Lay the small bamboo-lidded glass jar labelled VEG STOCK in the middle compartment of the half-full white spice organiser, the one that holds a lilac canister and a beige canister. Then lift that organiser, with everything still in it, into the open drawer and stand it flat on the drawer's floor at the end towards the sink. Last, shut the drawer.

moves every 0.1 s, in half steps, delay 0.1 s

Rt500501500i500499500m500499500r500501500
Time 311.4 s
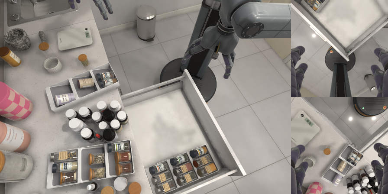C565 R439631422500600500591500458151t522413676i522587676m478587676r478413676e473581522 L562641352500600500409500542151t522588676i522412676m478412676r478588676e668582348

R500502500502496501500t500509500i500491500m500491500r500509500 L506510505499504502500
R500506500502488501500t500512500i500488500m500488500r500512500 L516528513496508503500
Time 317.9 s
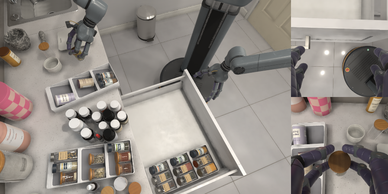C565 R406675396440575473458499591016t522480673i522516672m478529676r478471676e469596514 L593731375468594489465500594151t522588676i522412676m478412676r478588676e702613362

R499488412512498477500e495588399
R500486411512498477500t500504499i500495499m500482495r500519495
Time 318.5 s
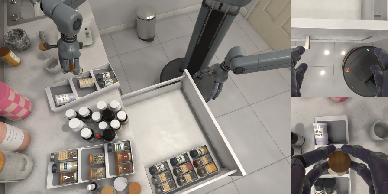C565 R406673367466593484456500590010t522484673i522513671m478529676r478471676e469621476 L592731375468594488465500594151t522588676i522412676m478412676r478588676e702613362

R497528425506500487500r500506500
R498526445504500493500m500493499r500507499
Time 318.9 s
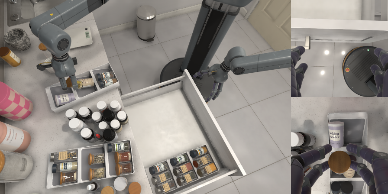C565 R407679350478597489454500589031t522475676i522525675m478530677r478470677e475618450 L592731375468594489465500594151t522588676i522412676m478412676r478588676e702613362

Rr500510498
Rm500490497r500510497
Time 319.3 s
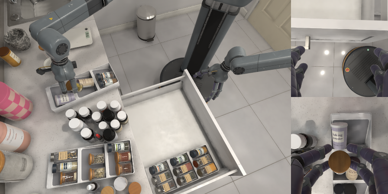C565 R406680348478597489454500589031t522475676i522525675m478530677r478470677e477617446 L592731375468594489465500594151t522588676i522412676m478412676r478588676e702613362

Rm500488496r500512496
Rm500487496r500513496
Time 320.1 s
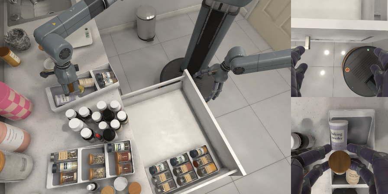C565 R406688348478597489454500589031t522475676i522526675m478529676r478471676e478619445 L592731375468594489465500594151t522588676i522412676m478412676r478588676e702613362

R500530504m500484496r500518495
R499524502m500483495r500519494
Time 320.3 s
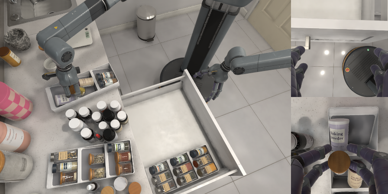C565 R406692348478597489454500589031t522475676i522526675m478528676r478470676e478620445 L592731375468594489465500594151t522588676i522412676m478412676r478588676e702613362

R498522499r500520494
R501518494m500482495r500520494
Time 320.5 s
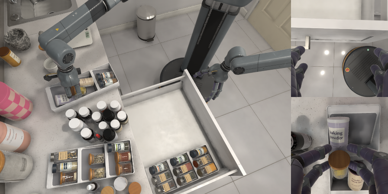C565 R406694349479597489454500589031t522475676i522526675m478528676r478470676e479620444 L592731375468594489465500594151t522588676i522412676m478412676r478588676e702613362

R502512492m500481495r500521494
Rr500521494
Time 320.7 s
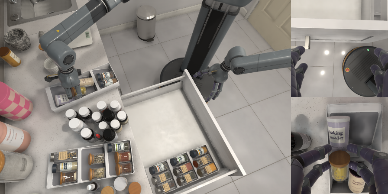C565 R406695348479597489454500589031t522475676i522526675m478529676r478471676e479620443 L592731375468594489465500594151t522588676i522412676m478412676r478588676e702613362

Rm500479494 L498502499
Rm500478494r500521494
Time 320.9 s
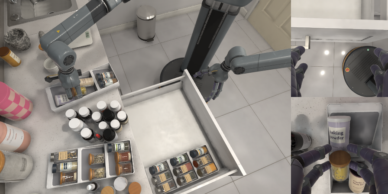C565 R406695348479597489454500589031t522475676i522526675m478530676r478472676e480620442 L593731375468594489465500594151t522588676i522412676m478412676r478588676e702613362

Rm500477494
R498502499500500500500m500476493r500521494
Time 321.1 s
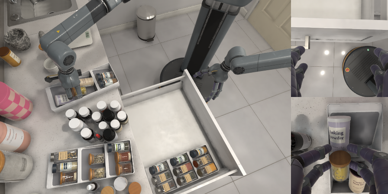C565 R406695348479597489454500589031t522475676i522526675m478530676r478472676e480620442 L592731375468594489465500594151t522588676i522412676m478412676r478588676e702613362

Rm500475493r500522494
R499504497m500475493
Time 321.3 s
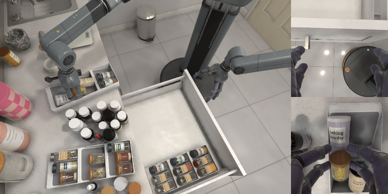C565 R406695348479597490454499589031t522475676i522526675m478530676r478472676e480620442 L593731375468594489465500594151t522588676i522412676m478412676r478588676e702613362

Rm500474492r500523493
hold
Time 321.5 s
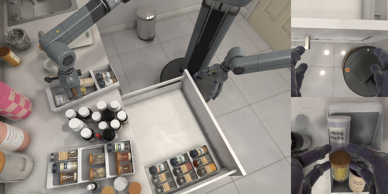C565 R406695348479597490454499589031t522475676i522526675m478529676r478472676e480620442 L592731375468594489465500594151t522588676i522412676m478412676r478588676e702613362

Rm500473492
R498502499500500500500r500524492
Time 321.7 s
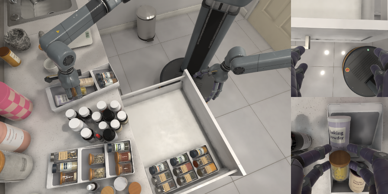C565 R406695348479597490454500589031t522475676i522526675m478529676r478472677e480620442 L593731375468594489465500594151t522588676i522412676m478412676r478588676e702613362

Rm500472491r500525492
Rm500472491
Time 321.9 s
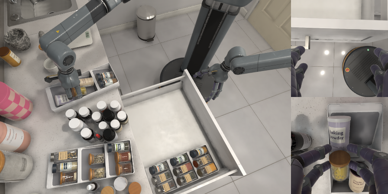C565 R406695348479597490454499589031t522475676i522526675m478529677r478472677e480619442 L592731375468594489465500594151t522588676i522412676m478412676r478588676e702613362

Rm500471490r500526491
Rt500493501i500507501m500477492r500520493
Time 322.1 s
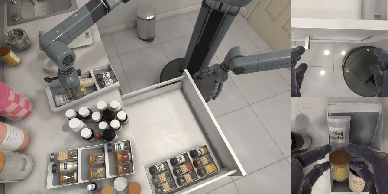C565 R406695348479597490454499589031t522475676i522526675m478529677r478472677e480619442 L592731375468594489465500594151t522588676i522412676m478412676r478588676e702613362

Rt500485501i500515501m500487494r500510495
Rt500486500i500515500m500490494r500506495
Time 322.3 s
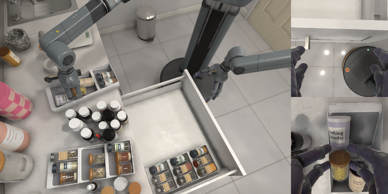C565 R406695348479597490454499589035t522473676i522527676m478529677r478472677e480619442 L592731375468594489465500594151t522588676i522412676m478412676r478588676e702613362

Rm500493495r500505495
Rm500496497r500504497
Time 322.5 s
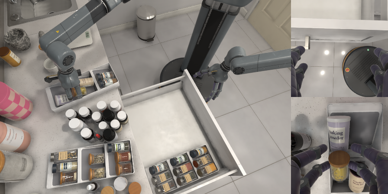C565 R406695348479597490454499589056t522462677i522538676m478528675r478470675e480619442 L592731375468594489465500594151t522588676i522412676m478412676r478588676e702613362

Rt500499500i500501500m500499498r500502498
Rm500501499r500500499
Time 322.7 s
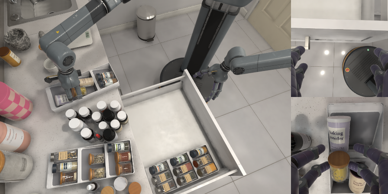C565 R406696348479597490454499589063t522459676i522541676m478529673r478469674e480620442 L592731375468594489465500594151t522588676i522412676m478412676r478588676e702613362

Rm500503500r500498500
R500498500m500505501r500497501
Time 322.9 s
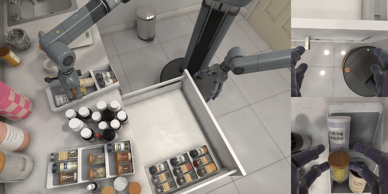C565 R406696348479597490454499589063t522459676i522542676m478530673r478468673e480620442 L592731375468594489465500594151t522588676i522412676m478412676r478588676e702613362

Rm500508502r500493502
Rm500509503r500492502
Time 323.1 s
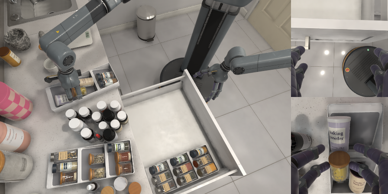C565 R406695348479597490454500589063t522459676i522541676m478532673r478467673e480620442 L592731375468594489465500594151t522588676i522412676m478412676r478588676e702613362

Rm500507502
R502496501r500496501
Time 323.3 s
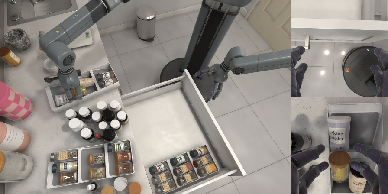C565 R406695348479597490454500589063t522459676i522541676m478537675r478462675e480620442 L592731375468594489465500594151t522588676i522412676m478412676r478588676e702613362

R503488499
R501476498t500494500i500505500m500506500r500494500
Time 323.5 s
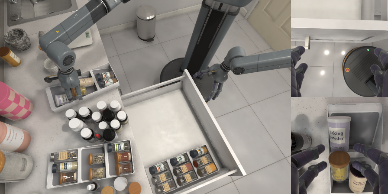C565 R406695348479597490454500589063t522459676i522541676m478541676r478459675e479620442 L592731375468594489465500594151t522588676i522412676m478412676r478588676e702613362

R502456501t500486500i500514500m500514500r500486500
R506446514t500479500i500521500m500522500r500479500
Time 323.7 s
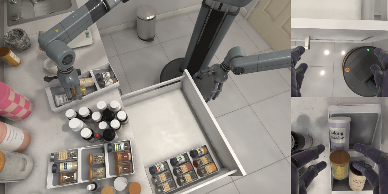C565 R406693348479597490454499589065t522457676i522542676m478542676r478458676e479619443 L592731375468594489465500594151t522588676i522412676m478412676r478588676e702613362

R520462546503502495500t500479500i500525500m500526500r500475500
R531486572505500489500t500477500i500526500m500527500r500474500
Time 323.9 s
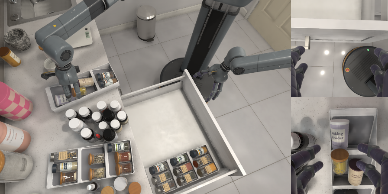C565 R407687348479597489454500589090t522445676i522554676m478554676r478446676e477619446 L592731375468594489465499594151t522588676i522412676m478412676r478588676e702613362

R535500578505500489500t500476500i500521501m500521501r500475500
R530504569505500489500i500517500m500516500
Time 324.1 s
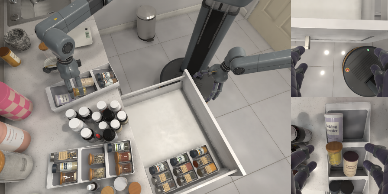C565 R411685356482598491455499589121t522430677i522571677m478572677r478429676e474621455 L592731375468594489465499594151t522588676i522412676m478412676r478588676e702613362

R522504549504500491500i500509499m500508499
R514504530504500493500t500497499r500498500
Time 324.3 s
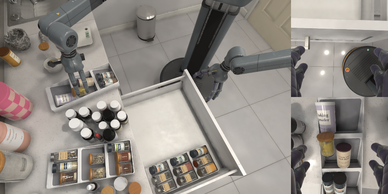C565 R414685364484598492455500589150t522415676i522584677m478584677r478414676e472623464 L592731375468594489465500594151t522588676i522412676m478412676r478588676e702613362

R507502513
R502500505t500499500
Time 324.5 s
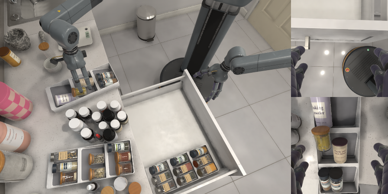C565 R416685367486599493454500589151t522413676i522587676m478587676r478413676e471623467 L592731375468594489465500594151t522588676i522412676m478412676r478588676e702613362

hold
hold
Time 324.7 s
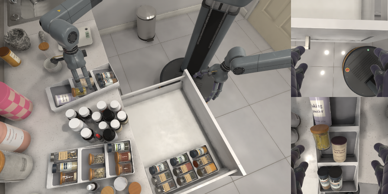C565 R416685368487599494455500589151t522412676i522588676m478587676r478412676e471623467 L592731375468594489465500594151t522588676i522412676m478412676r478588676e702613362

hold
hold
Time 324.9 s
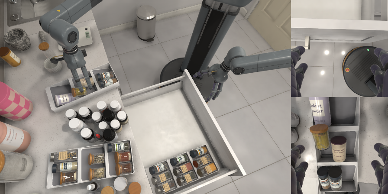C565 R416685368487599494455500589151t522412676i522588676m478587676r478412676e471623467 L592731375468594489465500594151t522588676i522412676m478412676r478588676e702613362

hold
hold
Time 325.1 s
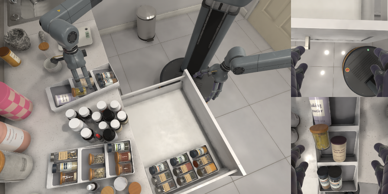C565 R416685368487599494455500589151t522412676i522588676m478587676r478412676e471623467 L592731375468594489465500594151t522588676i522412676m478412676r478588676e702613362

hold
R500500500
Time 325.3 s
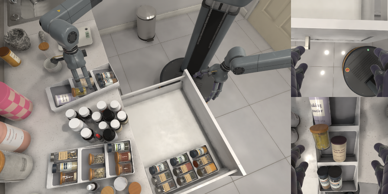C565 R416685368487599494455500589151t522412676i522588676m478587676r478412676e471623467 L592731375468594489465500594151t522588676i522412676m478412676r478588676e702613362

hold
hold
